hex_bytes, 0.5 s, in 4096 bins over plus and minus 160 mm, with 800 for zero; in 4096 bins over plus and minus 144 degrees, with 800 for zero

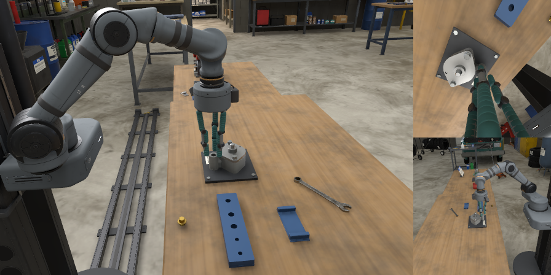R 8 453 797, 0 100 0, -21 0 -98, 28. Base. Camera 525, -1 46 89, 100 3 0

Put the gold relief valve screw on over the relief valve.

7E68DD6BD801800799A46800800800
